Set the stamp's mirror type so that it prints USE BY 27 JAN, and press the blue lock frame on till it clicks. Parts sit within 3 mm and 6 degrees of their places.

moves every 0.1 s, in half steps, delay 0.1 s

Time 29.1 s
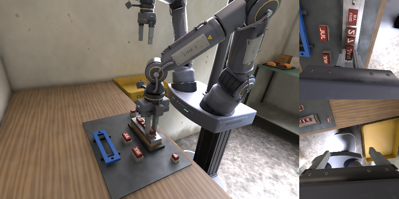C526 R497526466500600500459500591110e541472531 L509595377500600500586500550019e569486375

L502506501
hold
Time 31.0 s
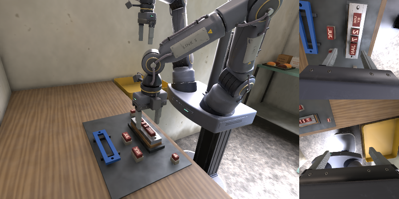C526 R497526466500600500459500591110e541472531 L504588376500600500587500550066e570485376

L399512470
L387524465
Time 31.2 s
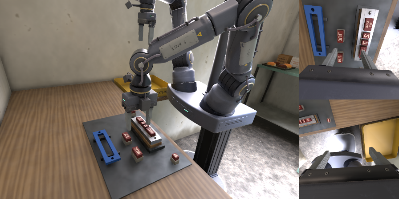C526 R497526466500600500459500591110e541472531 L494588373500600500587500550066e564488375

L397536469
L411542473499498502500
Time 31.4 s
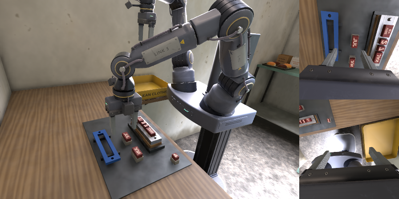C526 R497526466500600500459500591110e541472531 L481591369501600500587499550066e554496374

L439534481
L464520489
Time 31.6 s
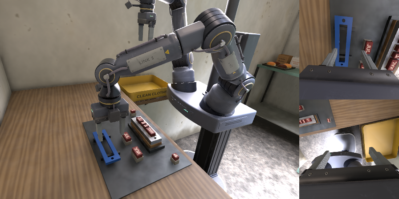C526 R497526466500600500459500591110e541472531 L473596366501600500586499551066e545504373

L484508495
hold
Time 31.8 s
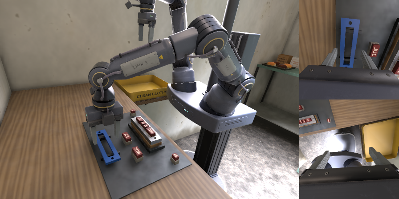C526 R497526466500600500459500591110e541472531 L469598365500600500586499551066e542508374

hold
hold
L502510501
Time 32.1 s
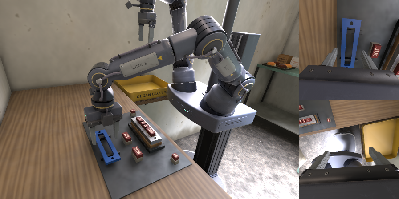C526 R497526466500600500459500591110e541472531 L469598365500600500586500551066e541509374

L502520501500502500500
L502524501
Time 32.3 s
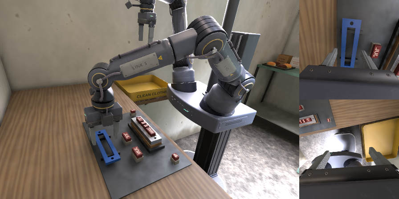C526 R497526466500600500459500591110e541472531 L469599365500600500586500551066e541509374

L502522501500500500460
L502516501500500500460
